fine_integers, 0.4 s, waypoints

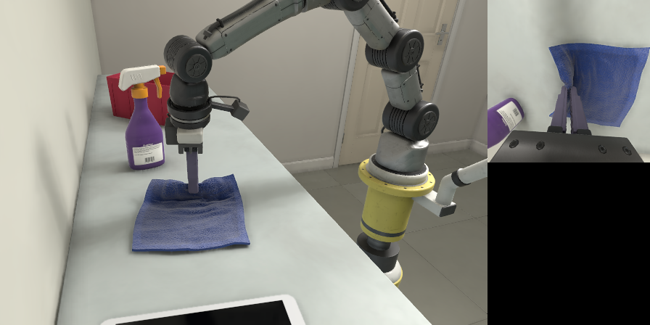R 512 1 46, -5 -19 -98, 29 94 -19, 5. Camera 652 556 374, -36 -82 -45, -92 38 3
51212,148,4566,-4602,-30707,3017,526

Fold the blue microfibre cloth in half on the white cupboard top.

52709,5232,4912,-4492,-29931,6071,684
